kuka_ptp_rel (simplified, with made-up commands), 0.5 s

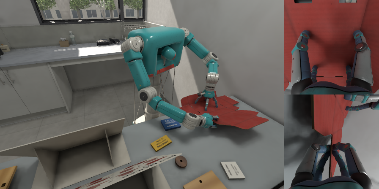R joints 33 10 -7 57 84 -60 -63, 580 -84 57, 34 88 -33, 42 17 89, 3, tips 0 -8 119, 9 0 119, 0 9 119, -8 0 119. L joints 55 25 -66 86 -125 82 -90, 455 87 15, 10 -4 -99, -92 -40 -8, 126, tips 0 73 123, 73 0 123, 0 -72 123, -72 0 123. Torso joints 498. Base. Camera 687 -786 630, -61 56 -57, 68 74 0

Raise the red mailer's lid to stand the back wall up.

R: PTP_REL {A1 -4.32, A2 1.42, A3 -2.83, A4 12.26, A5 -3.07, A6 0.61, A7 -11.29}
R: GRIP(0.0)
L: PTP_REL {A1 1.49, A2 -2.32, A3 0.42, A4 -5.99, A5 4.62, A6 2.17, A7 -3.60}
L: GRIP(117.5)
